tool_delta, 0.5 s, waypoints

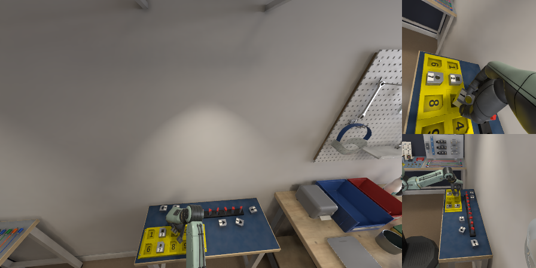R -144 853 375, 1 100 0, -85 1 52, 17, tips 20 31 148, 21 82 150, 8 54 75, -13 52 68. Base. Head -5 31. Camera 921, 0 52 85, 100 0 0

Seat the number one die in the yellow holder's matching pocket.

R560589506499500450485t503526492i504474492m500500501r500500500 B500500500
